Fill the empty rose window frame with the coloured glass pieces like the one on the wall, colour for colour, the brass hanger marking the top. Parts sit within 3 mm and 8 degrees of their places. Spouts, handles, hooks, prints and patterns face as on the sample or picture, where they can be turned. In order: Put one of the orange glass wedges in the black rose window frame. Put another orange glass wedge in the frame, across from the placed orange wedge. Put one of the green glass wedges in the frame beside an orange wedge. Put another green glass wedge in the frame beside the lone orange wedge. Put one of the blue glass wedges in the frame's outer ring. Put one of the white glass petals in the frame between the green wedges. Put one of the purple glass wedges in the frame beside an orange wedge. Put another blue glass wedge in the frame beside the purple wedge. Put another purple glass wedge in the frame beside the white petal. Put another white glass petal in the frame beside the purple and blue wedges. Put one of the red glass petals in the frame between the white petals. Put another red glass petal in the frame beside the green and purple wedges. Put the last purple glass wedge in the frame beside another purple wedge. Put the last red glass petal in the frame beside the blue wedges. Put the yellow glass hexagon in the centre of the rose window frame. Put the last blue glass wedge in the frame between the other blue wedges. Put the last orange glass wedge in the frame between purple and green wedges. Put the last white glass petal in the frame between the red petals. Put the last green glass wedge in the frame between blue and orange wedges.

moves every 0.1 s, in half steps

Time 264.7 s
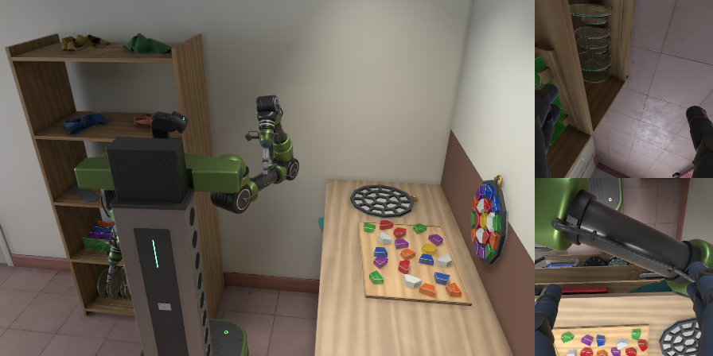C528 R498685637500600500508500600126t500425646i512574647m488574647e516709680 L306835666468588536486533407126t500575645i512426647m488426647e367790586

R498498498
E507501
E524505
L498500498 E550510
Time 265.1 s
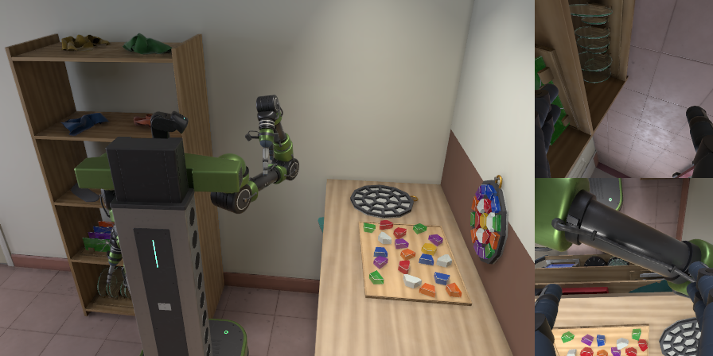C528 R498685637500600500508500600126t500425646i512574647m488574647e516709680 L306835666468588536486533407126t500575645i512426647m488426647e367790586

E579515
E607521
E630525
E649529
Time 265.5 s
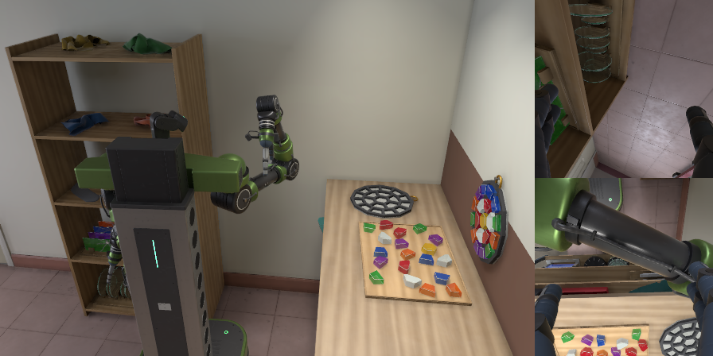C528 R498685637500600500508500600126t500425646i512574647m488574647e516709680 L306835666468588536486533407126t500575645i512426647m488426647e367790586

E661532
E667533
E666533
E659531
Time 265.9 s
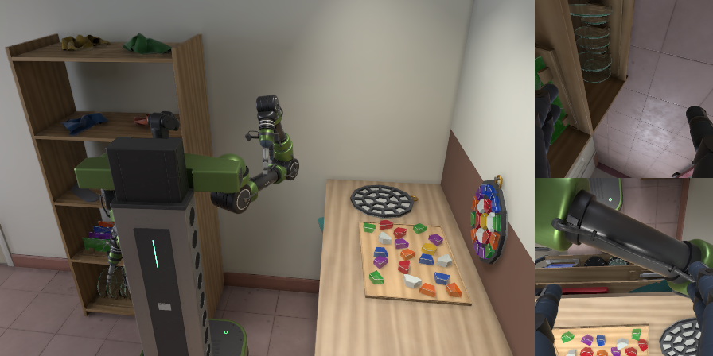C528 R498685637500600500508500600126t500425646i512574647m488574647e516709680 L306835666468588536486533407126t500575645i512426647m488426647e367790586

E644528
E623524
E597519
E568513
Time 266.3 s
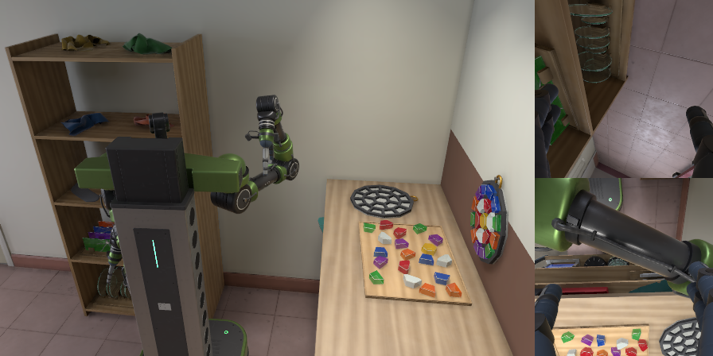C528 R498685637500600500508500600126t500425646i512574647m488574647e516709680 L306835666468588536486533407126t500575645i512426647m488426647e367790586

hold
hold
hold
hold
hold
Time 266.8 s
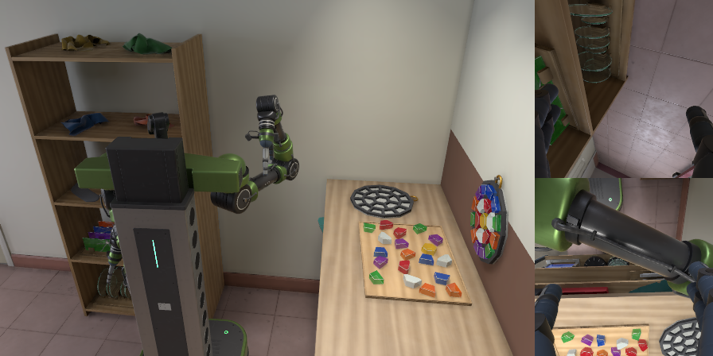C528 R498685637500600500508500600126t500425646i512574647m488574647e516709680 L306835666468588536486533407126t500575645i512426647m488426647e367790586

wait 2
L504492502498508499500t500494500i500506500m500506500
L507486503496518498500t500488500i500512500m500512500
L514476504492528499500t500488500i500512500m500512500
L516472503490536498500t500489500i500511500m500511500
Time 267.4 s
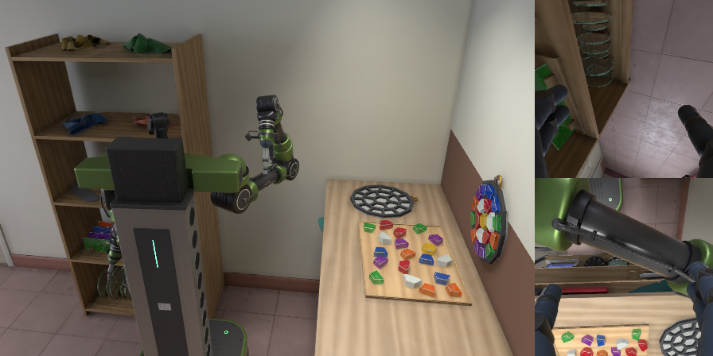C528 R498685637500600500508500600126t500425646i512574647m488574647e516709680 L308833666472589537478531408110t500565646i512437647m488437647e367790586

L519468502488538497500t500489500i500511500m500511500
L518468499488540497500t500489500i500511500m500511500
L519468497486540498500t500489500i500511500m500511500
L518468495486540498500t500489500i500511500m500511500
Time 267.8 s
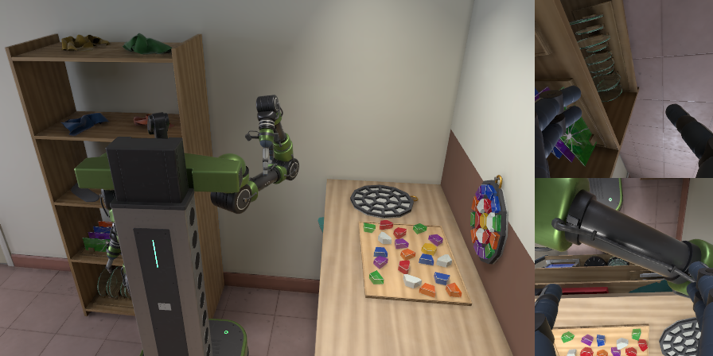C528 R498685637500600500508500600126t500425646i512574647m488574647e516709680 L311828666482592535456525414085t500551646i512450647m488450647e366790586

L518468493486538498500t500489500i500511500m500511500
L517468490486538498500t500489500i500511500m500511500
L517466486485538500500t500493500i500506500m500506500
L515468485485538500500t500492499i500507499m500507499
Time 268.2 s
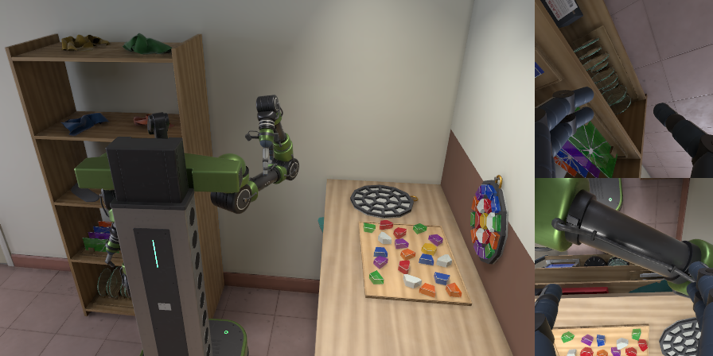C528 R498685637500600500508500600126t500425646i512574647m488574647e516709680 L315822665491595530437517425060t500539646i512462647m488462647e365790586

L513472486487532501500t500497500i500503500m500503500
L509480489489524500500t500492498i500506499m500506499
L504488491494514499500t500481496i500514498m500514498
L502494496t500496500i500503500m500503500
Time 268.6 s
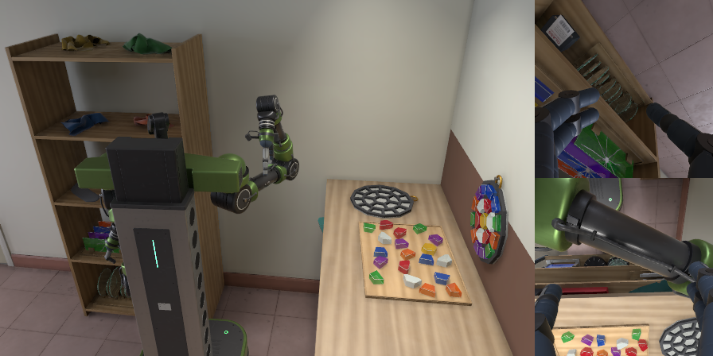C528 R498685637500600500508500600126t500425646i512574647m488574647e516709680 L317818662495597524425512435042t500529644i512469646m488469646e364790586

Lt500506502i500498501m500498501
Lt500510502i500494501m500494501
hold
hold
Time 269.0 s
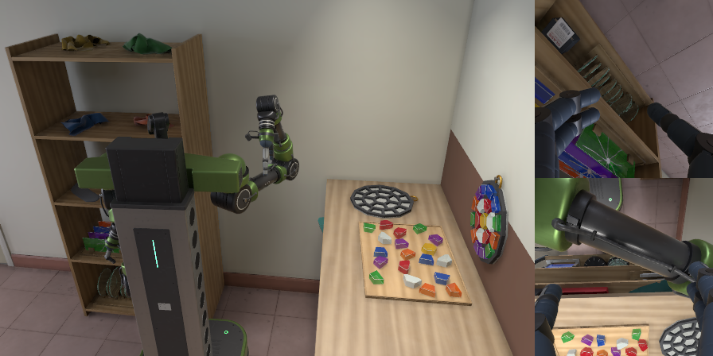C528 R498685637500600500508500600126t500425646i512574647m488574647e516709680 L317818662496597524424512436049t500533646i512467647m488467647e364790586

R499496497 L499496497
R499488497e500490500 L499490497e499490502
R499480497e500482500 L499480497e499480502
R499470497e497472501 L498470499e499468502
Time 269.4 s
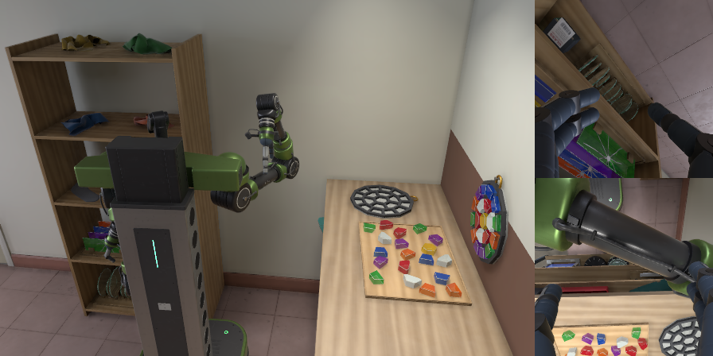C528 R498682637500600500508500600126t500425646i512574647m488574647e516707680 L317815662496597524424512436050t500534645i512467647m488467647e364788586

R499462497e497464501 L498462499e499460502
R498452499e497454501 L500454500e499454502
R498446499e499446502 L500446500e498452504
R498440499e499442502 L500440500e498452505
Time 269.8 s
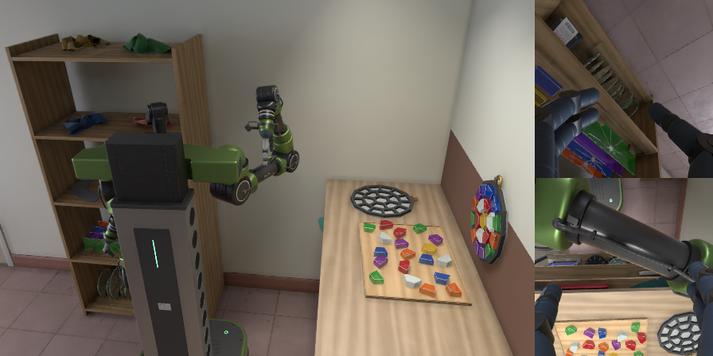C528 R498674637500600500508500600126t500425646i512574647m488574647e516699680 L317807662496597524424512436050t500534645i512467647m488467647e364781586

R499442497e499444502 L499442497e498452505
R497446497e499448502 L499448497e498452504
R497450497e500452500 L499452497e499452502
R499450497e500452500 L498452499e499452502
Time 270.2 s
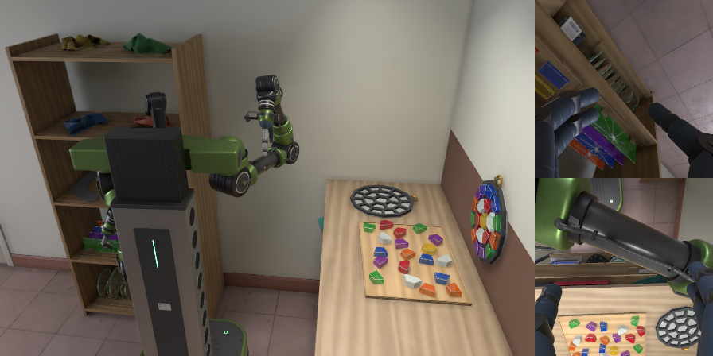C528 R498664637500600500508500600126t500425646i512574647m488574647e516689680 L317797662496597524425512436050t500534645i512467647m488467647e364772586

R499454497e500454500 L498454499e499452502
R499452497e500454500 L498452499e499452502
R499452497e497454501 L501452498e500452500
R499452497e497454501 L501452498e500452500
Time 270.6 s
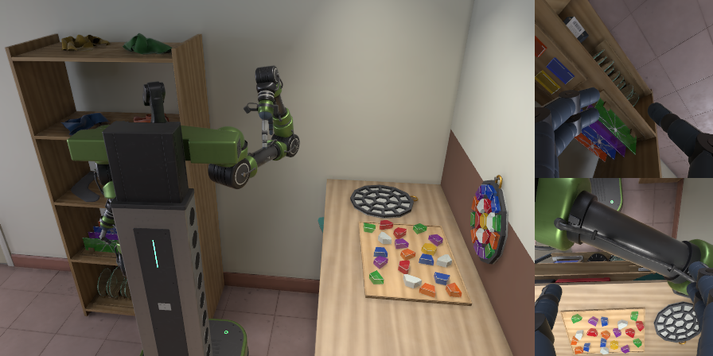C528 R498655637500600500508500600126t500425646i512574647m488574647e516681680 L317788662496597524425512436050t500534645i512467647m488467647e364764586

R499454497e497456501 L501454498e500452500
R498450499e497452501 L498452499e499452502
R498450499e497452501 L498450499e499452502
R497450497e499452502 L498450499e499452502
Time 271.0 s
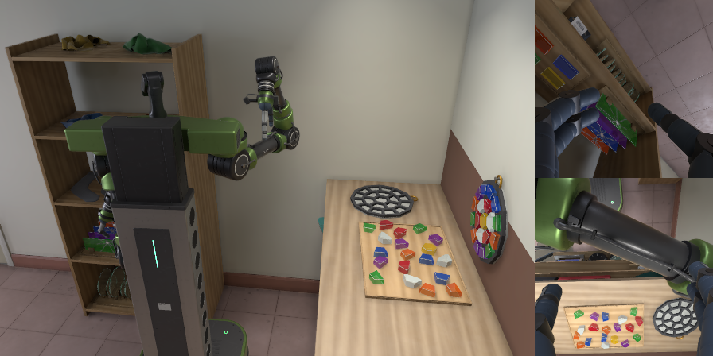C528 R498647637500600500508500600126t500425646i512574647m488574647e516672680 L317780662496597524424512436050t500534645i512467647m488467647e364755586

R497452497e500454500 L499452497e499452502
R499452497e500454500 L499454497e499452502
R499452497e500454500 L499454497e499452502
R499452497e499454502 L498454499e499452502
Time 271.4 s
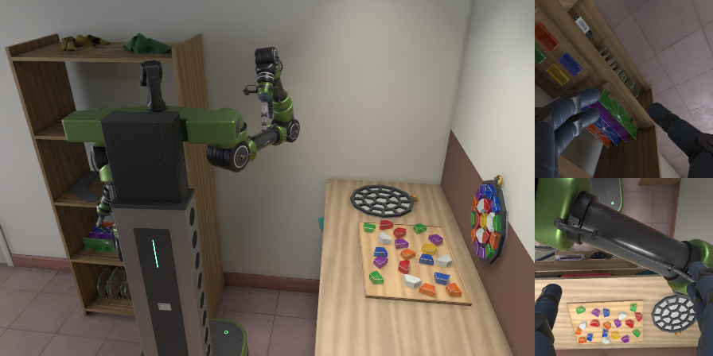C528 R498638637500600500508500600126t500425646i512574647m488574647e516664680 L317771662496597524425512436050t500534645i512467647m488467647e364746586

R499452497e497454501 L498454499e499452502
R499450497e497452501 L498450499e499452502
R497450497e497452501 L501450498e499452502
R497452497e497454501 L501452498e498452499
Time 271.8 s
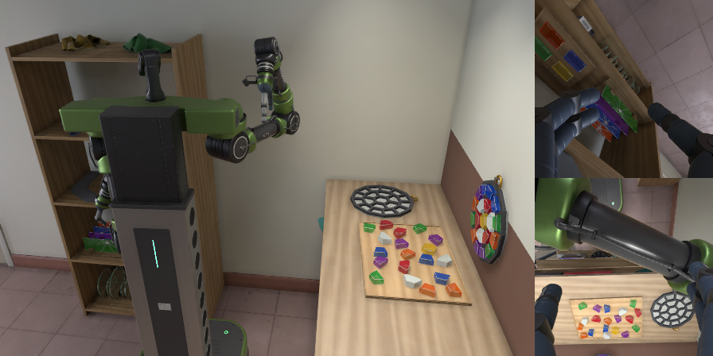C528 R498630637500600500508500600126t500425646i512574647m488574647e516655680 L317762662496597524425512436050t500534645i512467647m488467647e364738586

R497452497e497454501 L499454497e499452502
R498452499e499454502 L498452499e499452502
R498450499e499452502 L498452499e499452502
R499452497e500454500 L498452499e499452502
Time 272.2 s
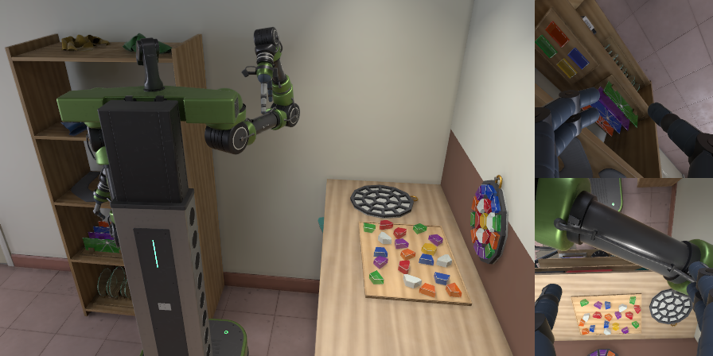C528 R498621637500600500508500600126t500425646i512574647m488574647e516646680 L317754662496597524424512436050t500534645i512467647m488467647e364729586

R499450497e500452500 L499452497e499452502
R499452497e500452500 L499452497e499452502
R499452497e497454501 L499452497e499452502
R497452497e497454501 L499452497e499452502
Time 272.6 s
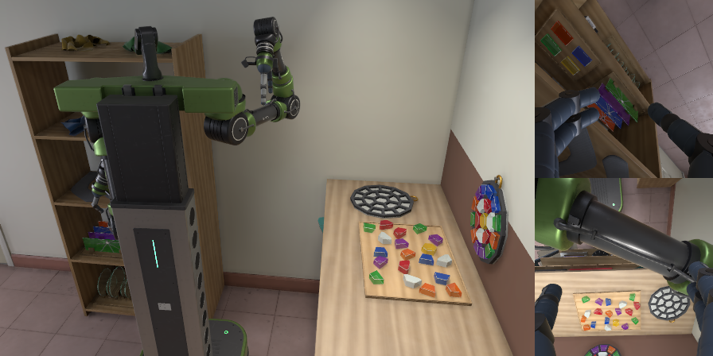C528 R498613637500600500508500600126t500425646i512574647m488574647e516638680 L317745662496597524425512436050t500534645i512467647m488467647e364721586

R497452497e497454501 L499452497e499452502
R497454497e497456501 L498456499e500452500
R499460497e498462499 L498460499e501450498
R499468497e498470499 L499468497e499454497
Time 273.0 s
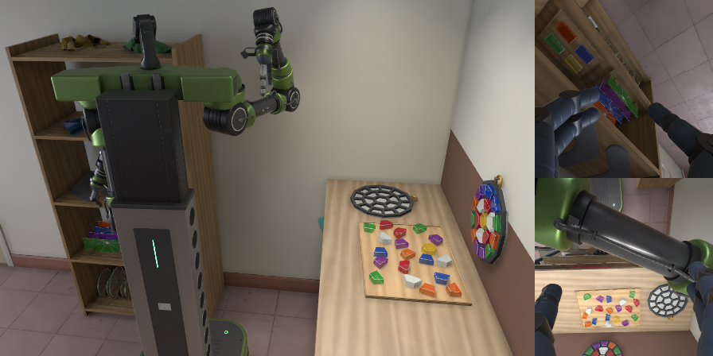C528 R498605637500600500508500600126t500425646i512574647m488574647e516630680 L317738662496597524424512436050t500534645i512467647m488467647e364712586

R499476497 L501476498e499468497
L501486498500500500500e498484499
L498494499
hold
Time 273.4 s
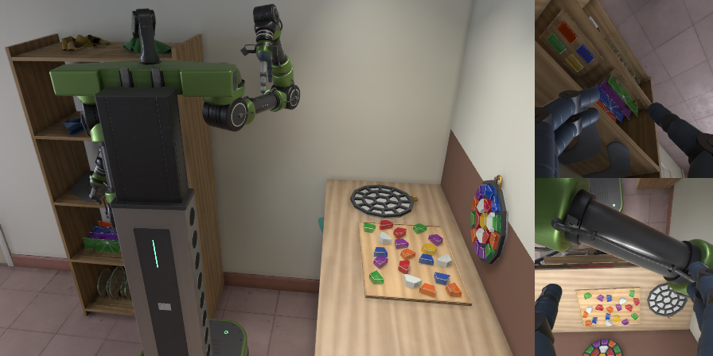C528 R498603637500600500508500600126t500425646i512574647m488574647e516627680 L317736662496597523425512436050t500534645i512467647m488467647e364708586

hold
hold
B500499499
B498493496
B495482491
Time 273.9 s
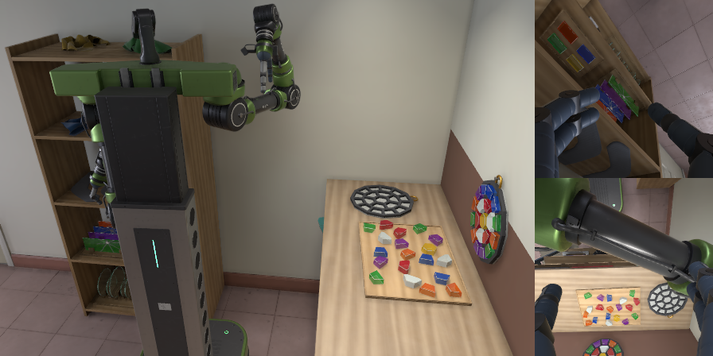C528 R498603637500600500509500600126t500425646i512574647m488574647e517627679 L318736663496597523424512436050t500534645i512467647m488467647e365708586

B492470486
B490459480
B488450476
B486444473
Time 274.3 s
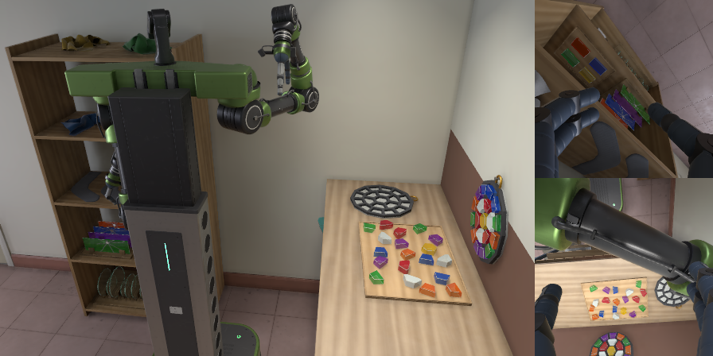C528 R517603625500600500514500599126t500425646i512574647m488574647e539627666 L339736662497597524421512440050t500534645i512467647m488467647e381708582

B484442471
B484442470
R492496498 B485444472
B487449474
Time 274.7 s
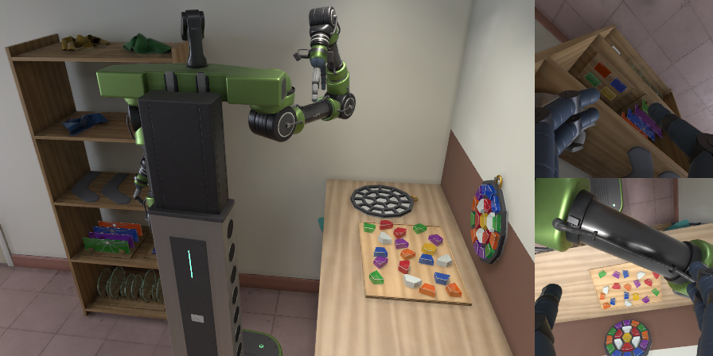C528 R546603606500600500523500597126t500425646i512574647m488574647e570627646 L371735658499597524416512447050t500534645i512467647m488467647e406708575

B488456478
B491465482
B494475488
L494502501 B497488494
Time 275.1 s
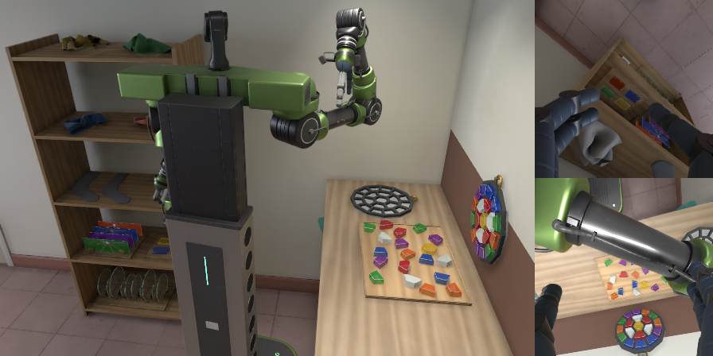C528 R563603592500600500528500596126t500425646i512574647m488574647e587627632 L391735654500597524413512452050t500534645i512467647m488467647e421708570

B499497497
B500501494
B501501488
B501500481
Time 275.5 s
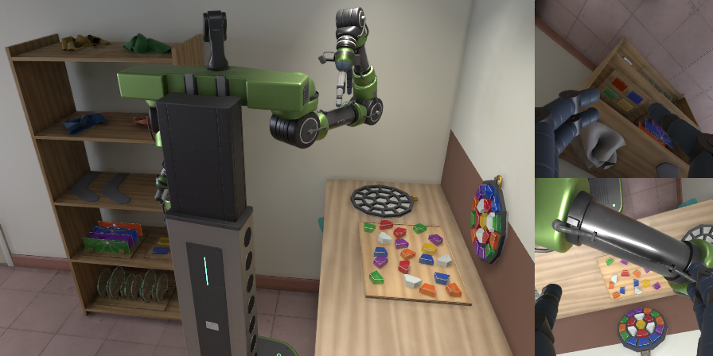C528 R561602591500600500530500595126t500425646i512574647m488574647e589627629 L392736656501597524412512454050t500534645i512467647m488467647e421708570

B501500475
B500500470
B500500464
B501500458
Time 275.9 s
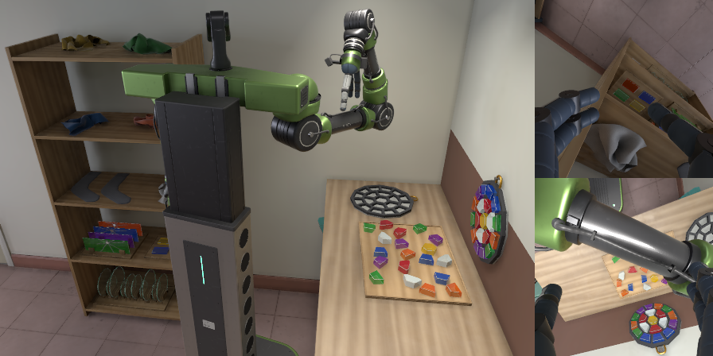C528 R566603582500600500539500592126t500425646i512574647m488574647e596627617 L401735662503597524408512462050t500534645i512467647m488467647e422708574

B501500453
B501500449
B501501444
B502501439
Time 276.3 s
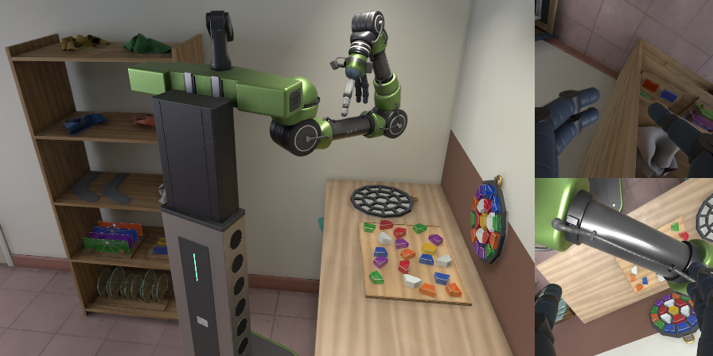C528 R567603567500600500552500585126t500425646i512574647m488574647e602627596 L417736671507597523404512477050t500534645i512467647m488467647e425708581

B502500434
B502500431
B501501428
B501501424
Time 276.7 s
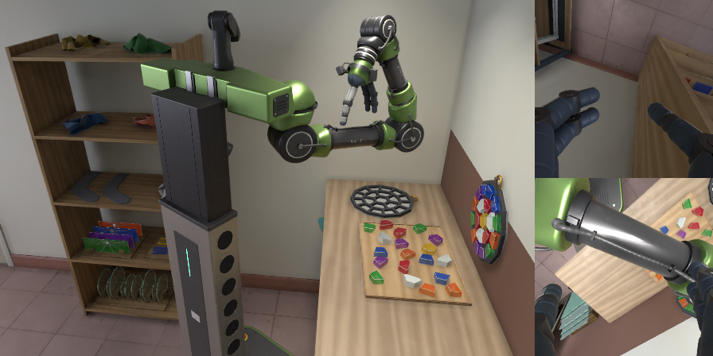C528 R566603546500600500569500573126t500425646i512574647m488574647e607627567 L441735679511597521401512497050t500534645i512467647m488467647e429708589

B502500421
B502500420
B502501418
B502501416
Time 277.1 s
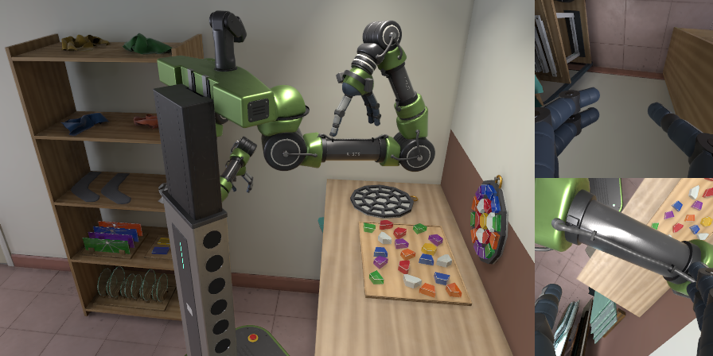C528 R559603522500600500584500554126t500425646i512574647m488574647e604627533 L470735681516597518403512521050t500534645i512467647m488467647e437708597

B502500415
B502500415
B502501415
B502501415
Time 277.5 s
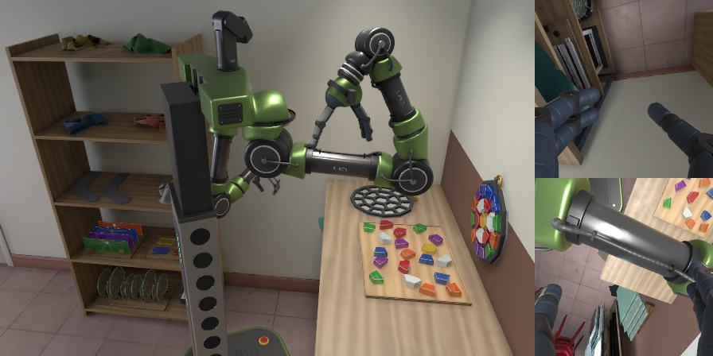C528 R546603499500600500595500530126t500425646i512574647m488574647e592627499 L501735676520597513412512546050t500534645i512467647m488467647e447708604

B502500416
B502500418
B501501419
B501501421
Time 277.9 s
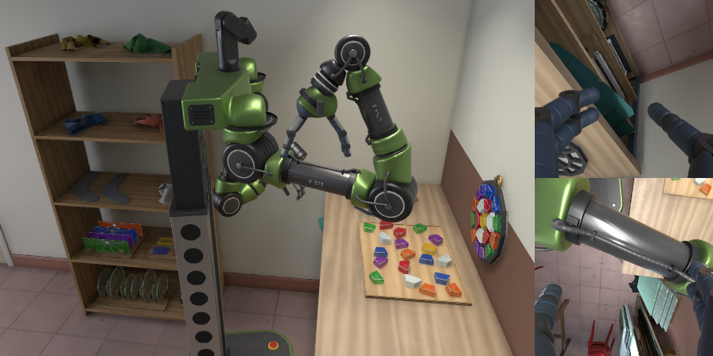C528 R527603482500600500600500505126t500425646i512574647m488574647e572627469 L528735664522597508426512566050t500534645i512467647m488467647e458708607

B502501424
B502500427
B501500430
B501500434
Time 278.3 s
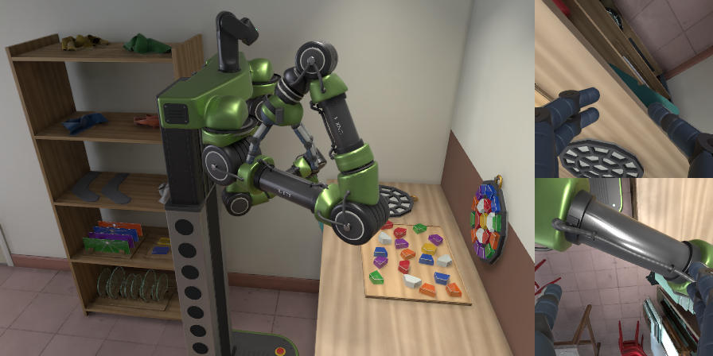C528 R508603470500600500599500483126t500425646i512574647m488574647e549627448 L549736648524597502443512581050t500534645i512467647m488467647e468708608

B502501438
B502501443
B501501447
B501500452
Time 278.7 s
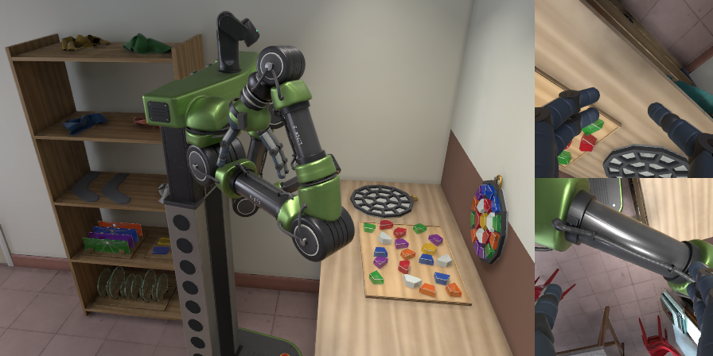C528 R491603464500600500594500466126t500425646i512574647m488574647e527627436 L563735632524597498458512590050t500534645i512467647m488467647e477708607

B501500457
B501500463
B500500469
B500500475
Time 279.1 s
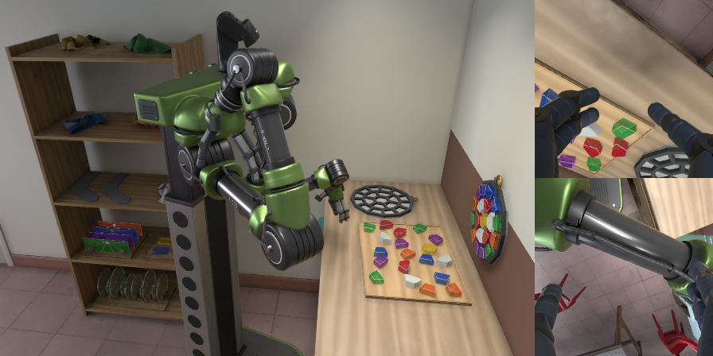C528 R479603462500600500589500455126t500425646i512574647m488574647e512627429 L570735620523597495469512594050t500534645i512467647m488467647e482708605

B500500480
B501500486
B501500493
hold
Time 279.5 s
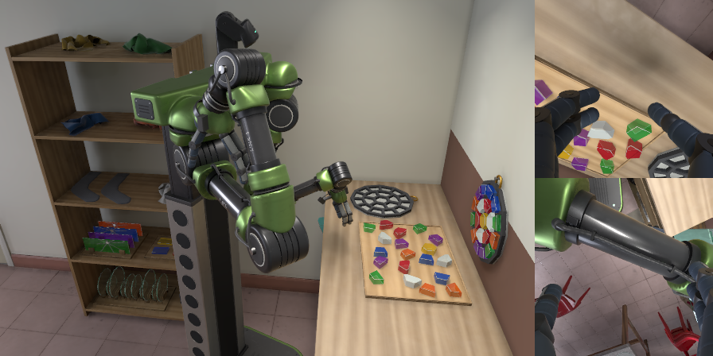C528 R475603461500600500587500451126t500425646i512574647m488574647e506627427 L573735615523597494473512595050t500534645i512467647m488467647e484708604

hold
hold
hold
hold
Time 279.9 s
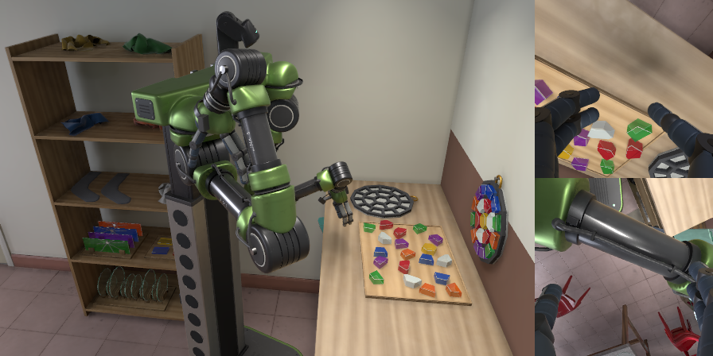C528 R475603462500600500587500451126t500425646i512574647m488574647e506627427 L573735615523597494473512595050t500534645i512467647m488467647e484708604

hold
hold
L510500492502510500500t500498500i500501500m500501500
L520500482504520502500t500492498i500506499m500506499
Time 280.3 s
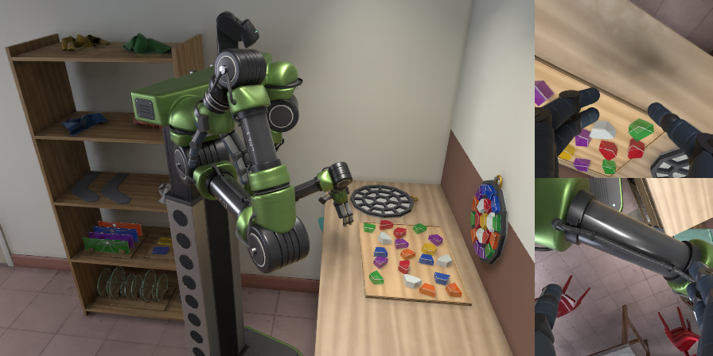C528 R475603461500600500587500451126t500425646i512574647m488574647e506627427 L574735614523597494476511596048t500533645i512467646m488467646e484708604

L534498470508532502500t500497500i500503500m500503500
L543498461510538504500t500491498i500507499m500507499
L553500451510544504500t500503501i500499501m500499501
L563500443508546504500
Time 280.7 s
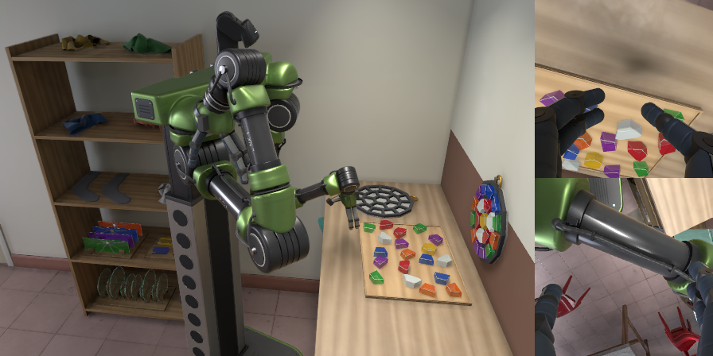C528 R475603462500600500587500451126t500425646i512574647m488574647e506627427 L582735607519598495499505600039t500528645i512472646m488472646e491710607

L571502435508546502500t500505501
L577502427508546502500i500499500m500499500
L583504421506546504500
L587504419506546504500
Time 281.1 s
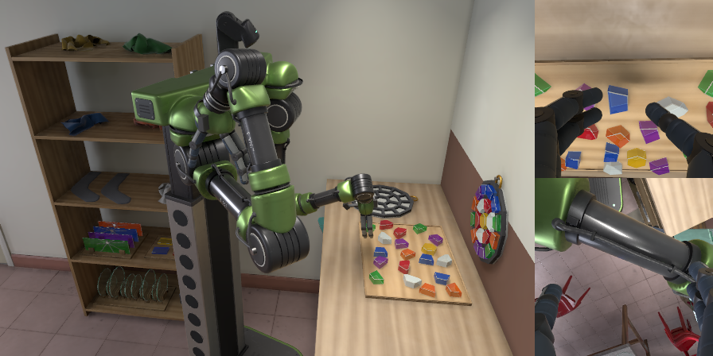C528 R475603462500600500587500451126t500425646i512574647m488574647e506627427 L596736593515599495528500596044t500531645i512470647m488470647e504712606

L591506415506546504500
L593506413506546502500
L595508411504546502500
L597508411504546504500
